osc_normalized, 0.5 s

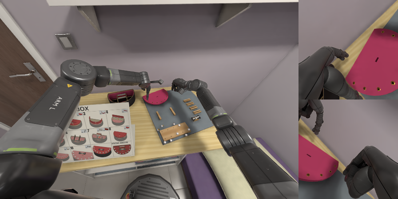R 717 -67 104, 30 25 -92, 71 59 39, 0, tips 21 44 81, 17 48 125, 6 44 75, -10 40 66, -22 39 60. L 665 121 84, 0 0 -100, -99 -12 0, 96, tips 15 12 123, 23 -106 124, 6 -106 125, -10 -40 66, -21 -39 60. Base. Head 9 42. Camera 100 13 596, 69 12 -71, 16 -99 -1

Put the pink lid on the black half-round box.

[0.048, 0.050, -0.094, 0.031, -0.020, -0.093, 1.00, 0.000, 0.000, 0.000, 0.000, 0.000, 0.000, 0.000, 0.000, 0.000, 0.000, 0.000, 0.000, 0.000, 0.000, 0.000, 0.000, 0.000, 0.000, 0.000, 0.000, 0.000, -1.00, 0.000, 0.000, 0.000, 0.000, 0.000, 0.000, 0.000, 0.000, 0.000, 0.000, 0.000, 0.000, 0.000, 0.000, 0.000, 0.000, 0.000, 0.000, 0.000, 0.000]
